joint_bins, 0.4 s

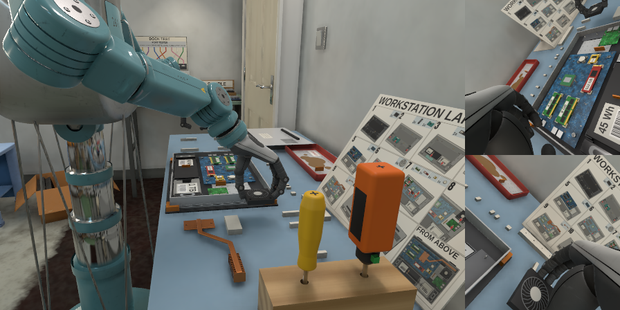R joints 25 55 -60 102 14 -48 64, 426 -295 64, 0 -1 -100, 100 -1 0, 53, tips 15 12 124, 21 80 125, 4 80 125. L joints 16 45 -60 127 8 -64 46, 316 131 109, -1 0 -100, -90 44 1, 17, tips 17 -24 106, 17 -69 108, 6 -43 75. Torso joints 466. Base. Camera 261 -908 348, 16 94 -30, 99 -17 0

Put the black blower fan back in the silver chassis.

133 88 120 132 106 89 136 102 128 128 128 128 128 128 128 128 128 128 128 128 128 128 128 128 46 128 128 128 128 128 128 128 128 128 128 128 128 128
